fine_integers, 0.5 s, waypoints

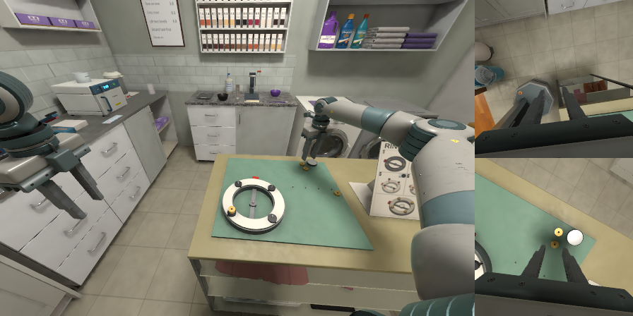R 678 -543 939, 0 0 -100, 1 -100 0, 44. L 472 272 1090, 0 0 -100, 94 -34 0, 44. Base. Camera 140 -22 1417, 78 -21 -60, -26 -97 0
67814,-54332,93863,-31413,-140,-30,4400,47157,27225,109048,-25702,-18064,-24,4379,0,0,0

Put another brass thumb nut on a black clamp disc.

67568,-54737,86450,-31402,-274,7,4400,47119,27165,109078,-25696,-18061,-39,4379,2,4,1
